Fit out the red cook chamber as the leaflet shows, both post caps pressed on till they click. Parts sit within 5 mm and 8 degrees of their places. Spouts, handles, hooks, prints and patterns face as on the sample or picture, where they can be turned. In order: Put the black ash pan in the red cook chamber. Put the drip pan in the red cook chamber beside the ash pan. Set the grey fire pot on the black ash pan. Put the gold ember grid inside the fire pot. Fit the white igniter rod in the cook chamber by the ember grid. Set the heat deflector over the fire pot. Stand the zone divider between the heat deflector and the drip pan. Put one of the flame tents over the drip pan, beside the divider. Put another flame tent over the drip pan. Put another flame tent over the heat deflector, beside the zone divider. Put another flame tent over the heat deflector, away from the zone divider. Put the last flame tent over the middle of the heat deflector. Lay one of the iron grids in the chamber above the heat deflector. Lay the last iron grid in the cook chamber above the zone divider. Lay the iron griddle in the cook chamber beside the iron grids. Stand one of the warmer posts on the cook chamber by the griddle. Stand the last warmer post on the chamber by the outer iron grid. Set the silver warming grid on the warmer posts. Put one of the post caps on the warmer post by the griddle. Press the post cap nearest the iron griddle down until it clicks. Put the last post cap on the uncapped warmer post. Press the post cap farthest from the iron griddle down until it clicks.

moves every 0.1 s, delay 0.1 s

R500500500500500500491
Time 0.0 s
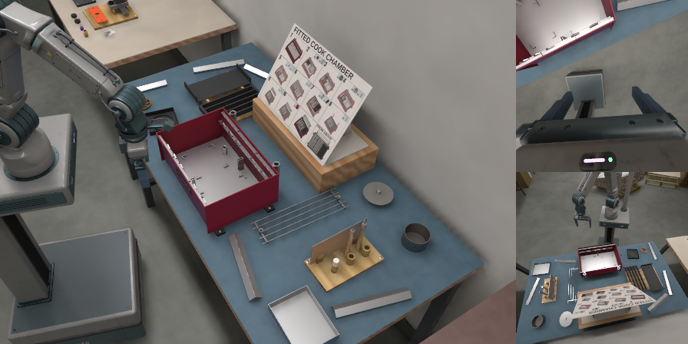C547 R420743476500600500522500402110e348640503

R498501507
R495502519500502500500
R491507532500503500500
R487515543500504500500
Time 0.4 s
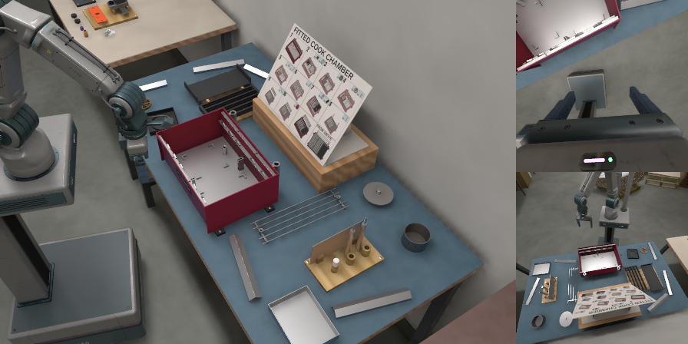C547 R418744483500600500519500402101e346639505

R486520548500506500500
R486522549500507500500
R486522549500507500500
R487523549500507500500
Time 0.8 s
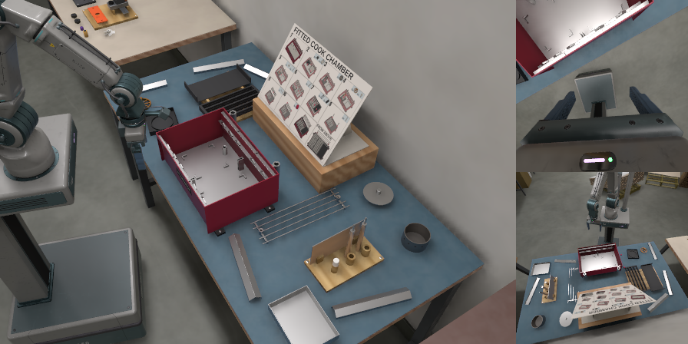C547 R412753504500600500510499401101e344639510

R487523549501508500500
R488523549501509500500
R489523549500509500500
R491523550500509500500
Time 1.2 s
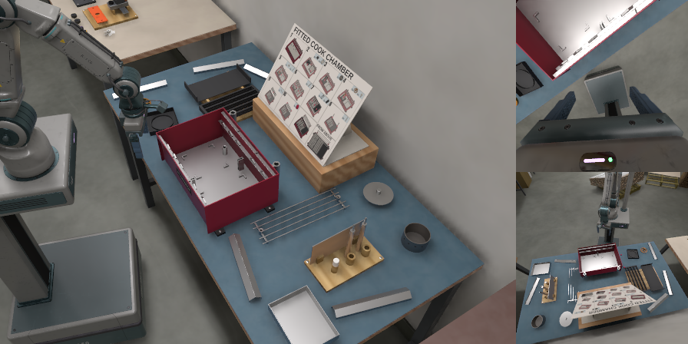C547 R406765528500600499496499400101e348640515

R492523550500509500500
R493523550501509500500
R494524550501509500500
R495524550500510500500
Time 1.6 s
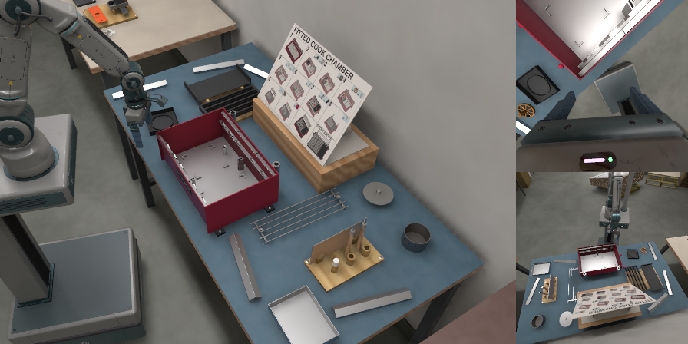C547 R404773546500600500484500401101e356644525

R496523550500510500500
R498523550501509500500
R499523550501508500500
R501523550500508500500
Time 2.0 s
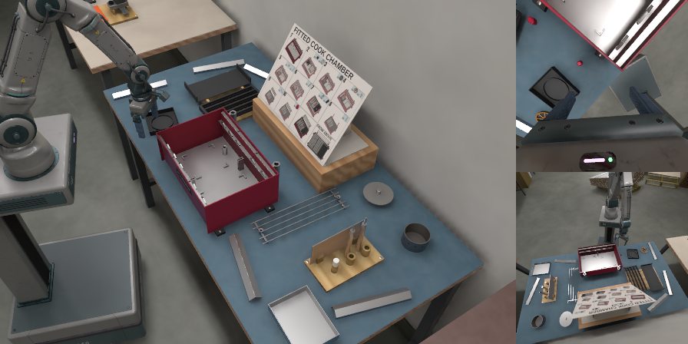C547 R403785571500600499469499405101e364651540

R501523551500508500500
R501523550500507500500
R501524549501506499500
R502525549501506499500
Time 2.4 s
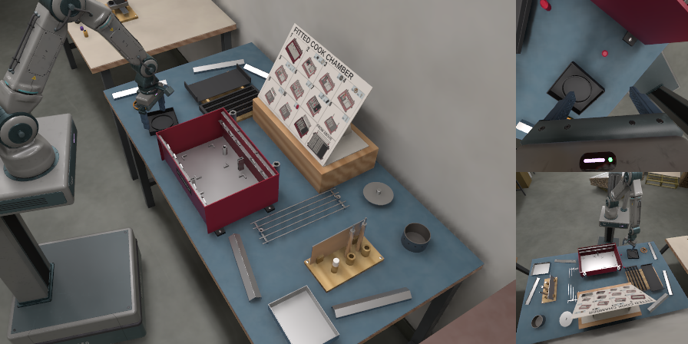C547 R404794590500600499461499408101e368662557

R501524541500505500500
R501521530500503500500
R500514517
R500506507501501500500
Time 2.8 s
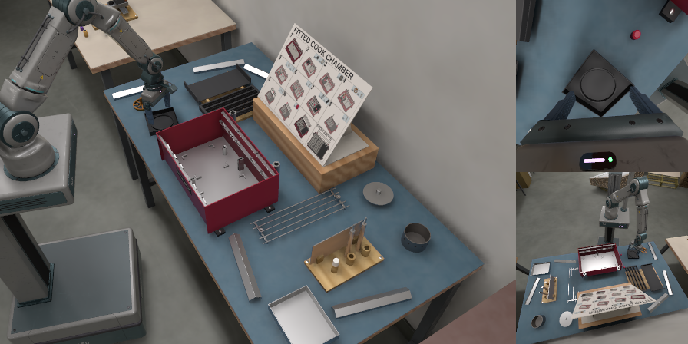C547 R404803604500600499456499410101e369671568

hold
hold
hold
R500500499
hold
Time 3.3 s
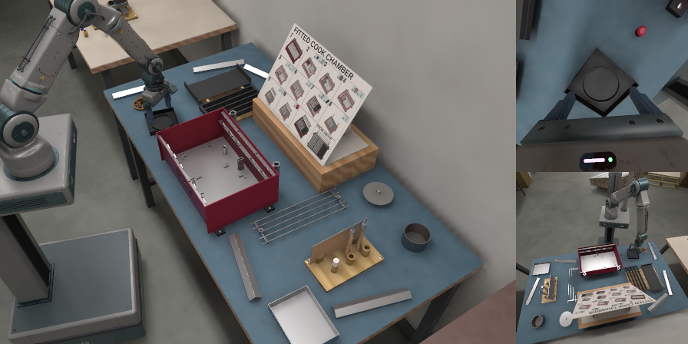C547 R404803604500600500455499411101e369672568

hold
R500500499
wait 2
R500501500
R500507502500500499500
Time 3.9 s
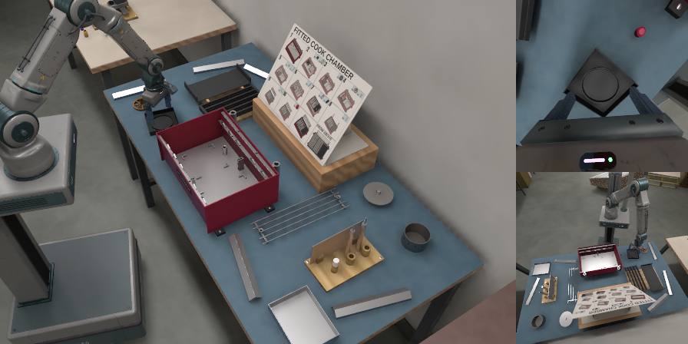C547 R404803603500600500455500410101e369672568

R500515503
R500518502
R501517501
R500514500
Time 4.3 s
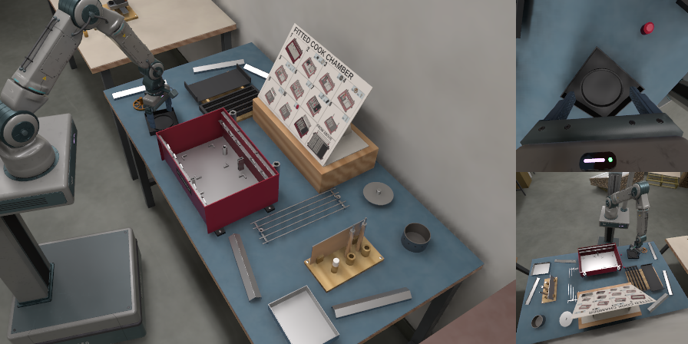C547 R404810604500600499455500410101e371676571

R500511500
R500506499
R500502499
hold
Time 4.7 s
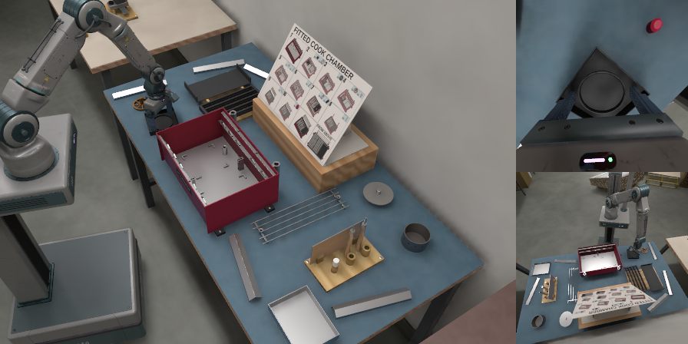C547 R404813604501600500455500410101e372679572

R500500500500500500460
R500500500500500500460
R500500500500500500460
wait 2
R500500500500500500460
